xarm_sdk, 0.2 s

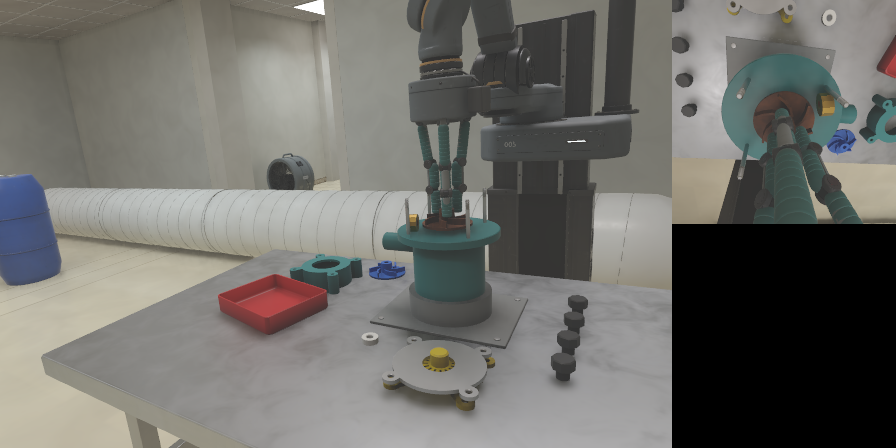R 520 -48 947, -1 0 -100, 76 -65 -1, 22. Camera 1204 192 1104, -81 -54 -23, -54 84 -9
arm.set_servo_cartesian([520.2, -48.0, 947.2, -179.5, 0.2, 49.3])
arm.set_gripper_position(146)

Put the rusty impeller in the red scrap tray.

arm.set_servo_cartesian([520.2, -48.0, 965.2, -179.5, 0.2, 48.8])
arm.set_gripper_position(90)
